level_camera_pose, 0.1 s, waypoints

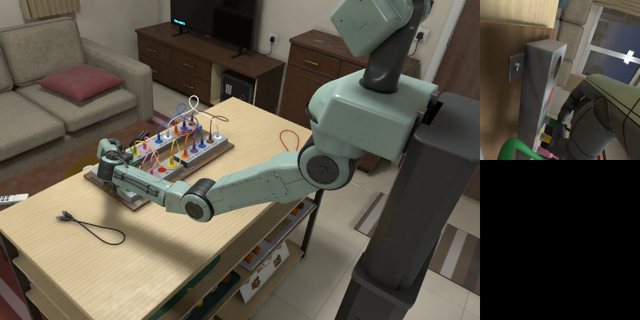R -361 857 1199, 41 39 83, -89 -3 45, 0, tips 23 42 129, 25 68 131, 8 52 84, -14 49 76. Base. Camera 931, 5 58 81, 100 -9 0
R410714550541539583411497545000t500500500i500500500m500500500r500500500 B500500500

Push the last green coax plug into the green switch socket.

R410714550541539583411497545004t499497500i499505500m500501504r500500504
